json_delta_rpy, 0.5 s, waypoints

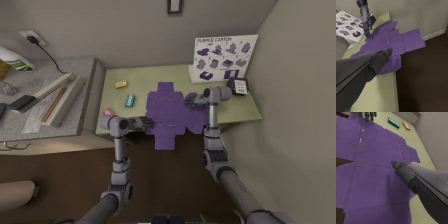R 554 -214 817, -11 -18 -98, 52 83 -21, 30, tips 56 104 74, 30 143 97, 5 153 102, -20 145 98, -44 120 89. L 403 187 806, -9 8 -99, -42 90 11, 29, tips 56 -104 74, 30 -143 97, 5 -153 102, -20 -145 97, -44 -120 89. Base. Head 0 66. Camera 219 0 1511, 41 0 -91, 0 -100 0

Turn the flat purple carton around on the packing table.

{"right": {"position": {"x": -157.9, "y": -6.5, "z": -7.2}, "rotation": {"roll": 3.6, "pitch": -0.9, "yaw": 7.3}, "thumb": {"thumb_x": -0.2, "thumb_y": 0.1, "thumb_z": 0.0}, "index": {"index_x": -0.2, "index_y": -0.6, "index_z": 0.1}, "middle": {"middle_x": 0.0, "middle_y": 0.0, "middle_z": 0.1}, "ring": {"ring_x": 0.0, "ring_y": -0.4, "ring_z": 0.2}, "little": {"little_x": -0.3, "little_y": 2.4, "little_z": -3.7}}, "left": {"position": {"x": 192.9, "y": -15.6, "z": -1.7}, "rotation": {"roll": -1.5, "pitch": 0.4, "yaw": 15.9}, "grip": 0.30, "thumb": {"thumb_x": -0.2, "thumb_y": -0.1, "thumb_z": 0.0}, "index": {"index_x": -0.2, "index_y": 0.5, "index_z": 0.0}, "middle": {"middle_x": 0.0, "middle_y": 0.0, "middle_z": -0.1}, "ring": {"ring_x": 0.1, "ring_y": 0.0, "ring_z": 0.0}, "little": {"little_x": -0.3, "little_y": -2.3, "little_z": -3.6}}}
